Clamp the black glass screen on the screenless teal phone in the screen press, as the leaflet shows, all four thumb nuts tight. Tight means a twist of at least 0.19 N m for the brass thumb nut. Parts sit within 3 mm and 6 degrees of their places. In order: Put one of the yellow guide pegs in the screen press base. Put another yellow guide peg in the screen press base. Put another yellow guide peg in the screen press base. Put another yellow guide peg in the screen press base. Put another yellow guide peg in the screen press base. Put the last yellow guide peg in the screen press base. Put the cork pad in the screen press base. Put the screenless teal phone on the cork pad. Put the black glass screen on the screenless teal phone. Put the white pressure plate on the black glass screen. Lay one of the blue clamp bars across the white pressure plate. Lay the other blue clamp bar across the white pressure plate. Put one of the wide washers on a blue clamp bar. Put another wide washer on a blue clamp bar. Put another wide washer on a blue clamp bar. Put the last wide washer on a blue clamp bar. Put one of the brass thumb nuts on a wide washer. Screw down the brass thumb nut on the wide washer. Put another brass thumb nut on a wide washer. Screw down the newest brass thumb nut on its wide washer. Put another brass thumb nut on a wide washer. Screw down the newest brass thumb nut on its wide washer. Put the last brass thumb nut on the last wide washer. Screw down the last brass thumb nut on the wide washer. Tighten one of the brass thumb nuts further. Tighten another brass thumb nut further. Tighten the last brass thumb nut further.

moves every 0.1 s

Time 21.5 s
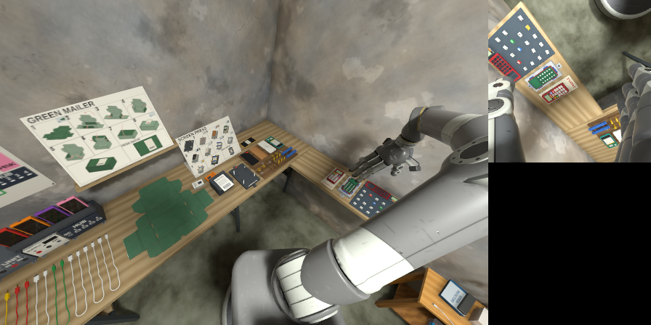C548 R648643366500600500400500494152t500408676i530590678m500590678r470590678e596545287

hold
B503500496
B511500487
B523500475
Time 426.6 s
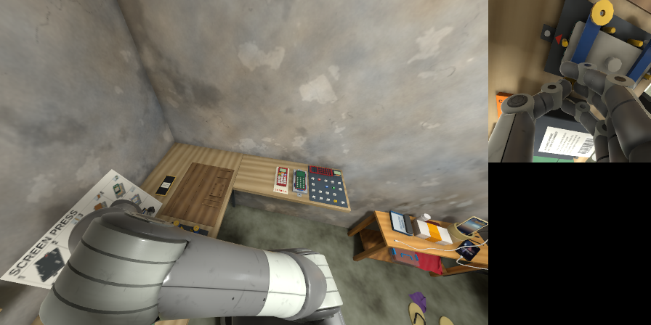C548 R412686300507600501599493510001t500491674i530496673m500516679r470497672e468551258

R503502501500506499500
R503502501500508500500
R504502500500509500500
R504502500500508499500
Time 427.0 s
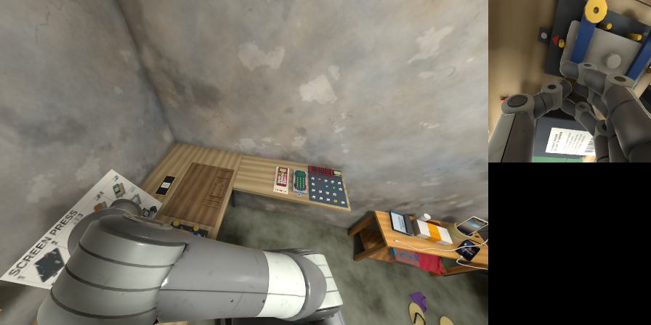C548 R412686300507600500600493502002t500491674i530496673m500516679r470497672e468552257

R503502500500507499500
R504502501
hold
hold
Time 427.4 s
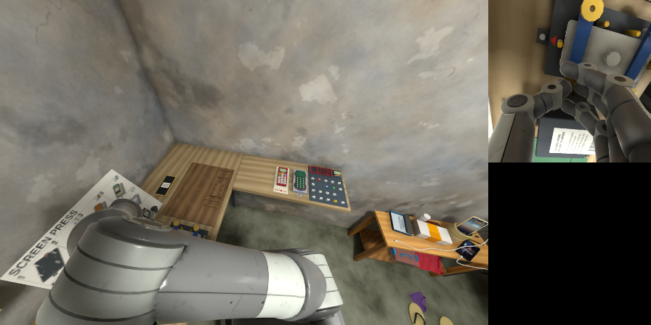C548 R412686300507600500600493497002t500491674i530496673m500516679r470497672e467552257

R504502501500504499500
R504502501500506499500
R504502500500508500500
R504502500500509500500
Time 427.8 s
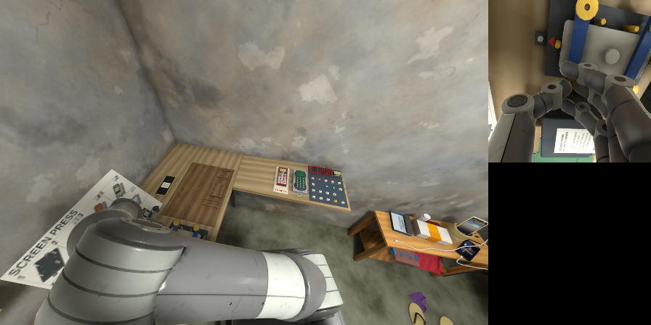C548 R412686301507600499599493491003t500491674i530496673m500517679r470497672e467552257

R504502500500508499500
R504502500500507499500
hold
hold
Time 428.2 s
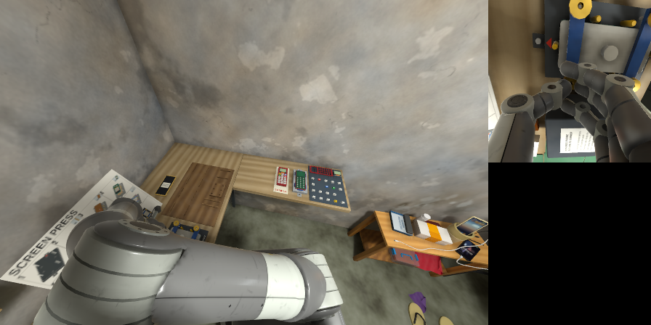C548 R412686301507600499598493483003t500491674i530496673m500517679r470497672e467552256

R504502500500503499500
R504502500500506499500
R504502500500508499500
R504502500500509500500
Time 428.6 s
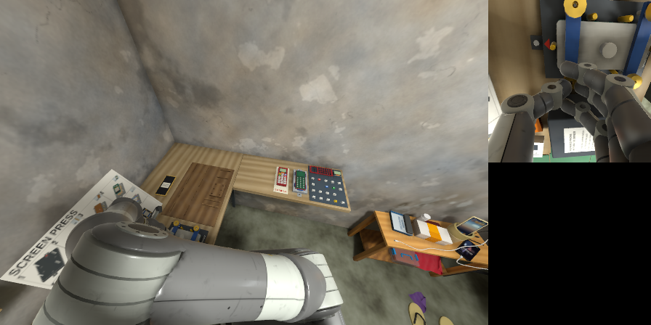C548 R412686300507600498597493476003t500491674i530496673m500517679r470497672e467553255

R504502500500508500500
R504502501500506499500
R504502501500504499500
hold
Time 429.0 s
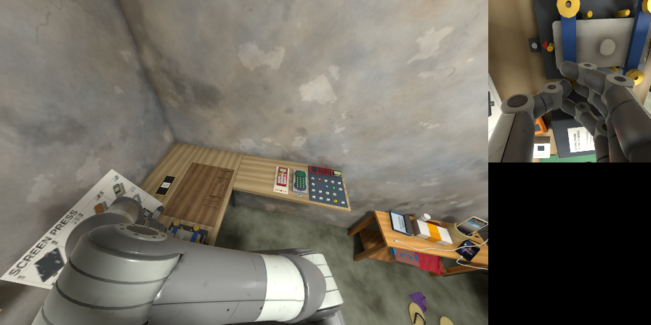C548 R412686301506600498595493469003t500491674i530496673m500517679r470497672e466553255

hold
R504502500500503499500
R504502500500506499500
R504502500500508499500
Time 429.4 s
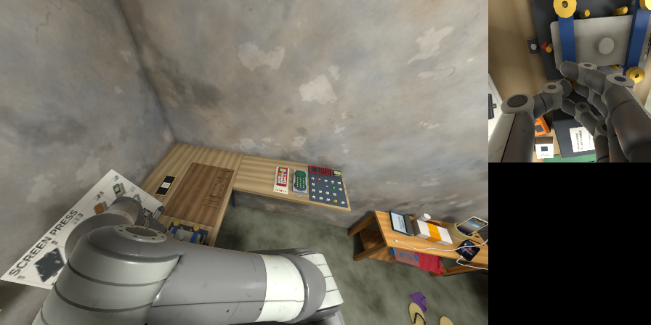C548 R412686301507600497594493466003t500491674i530496673m500517679r470497672e466553255

R504502500500509499500
R504502500500508500500
R504502500500506500500
hold
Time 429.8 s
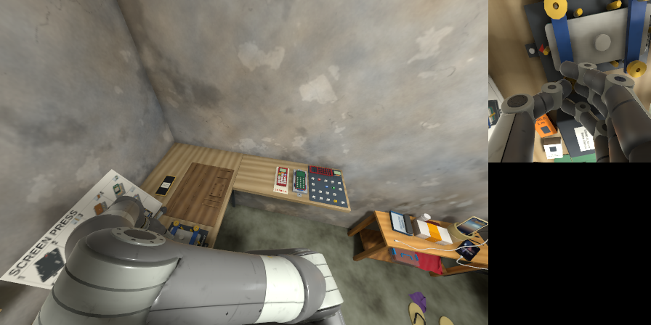C548 R412686301506600497590493456002t500491674i530496673m500517679r470497672e466554254

hold
R504501499t500519490i500501500r500501501
Rt500512493i500506502m500487495r500505502
R504500500t500499499i500515504m500495497r500514504
R504498500t500493502i500516505m500497499r500515505
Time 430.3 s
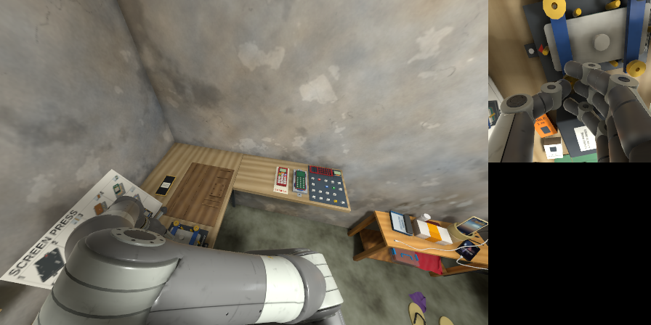C548 R412686301506600497589493456003t500489674i530505675m500516678r470505675e466554254

R504491500t500484502i500520504m500507499r500520504
R502481500t500489502i500509502m500503500r500509502
R500468499501500501500t500486501i500512501m500510500r500512501
R500459500502500503500t500484500i500516500m500515500r500516500
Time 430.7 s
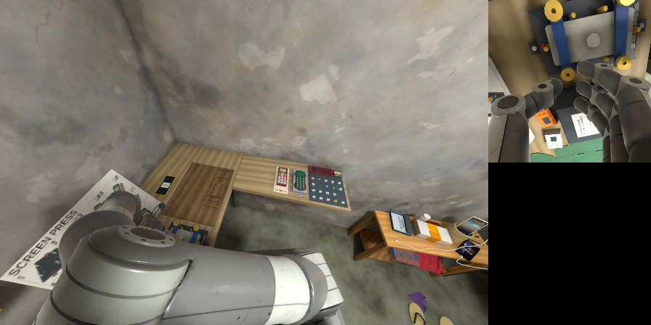C548 R413675300504600498589495456023t500475676i530521678m500522678r470521678e471549253

R501457500502500504500t500479500i500523500m500520500r500519500
R502462500501501503500t500477500i500525500m500522500r500521500
R500472500501500502500m500517500r500518500
R499482500
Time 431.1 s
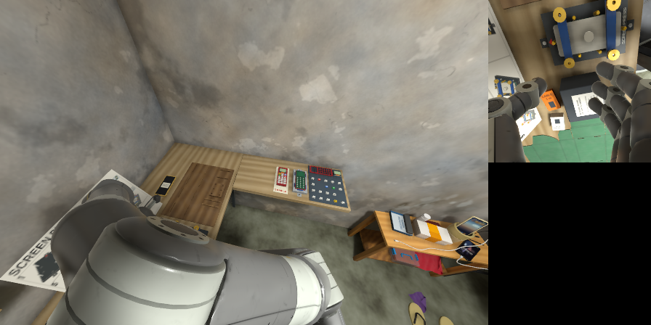C548 R413660300499600500590500456069t500453676i530546678m500545678r470544678e481540251

R500491500
hold
hold
hold
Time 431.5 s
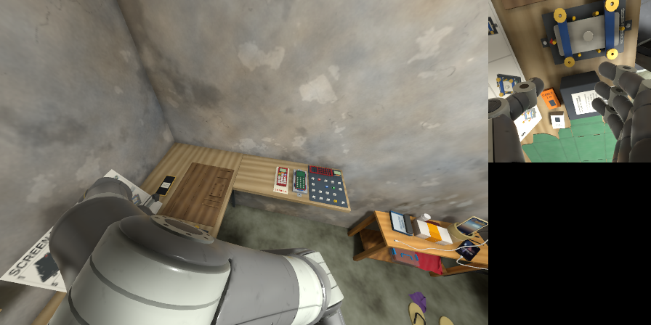C548 R413659301500600500590500455074t500450676i530548678m500548678r470548678e482539251

hold
hold
hold
hold
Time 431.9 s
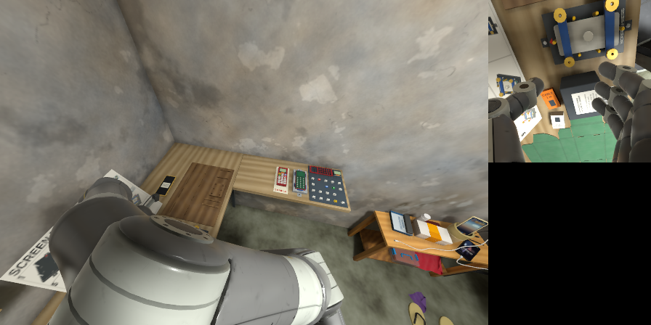C548 R413659301500600500590500455074t500450676i530548678m500548678r470548678e482539251

done
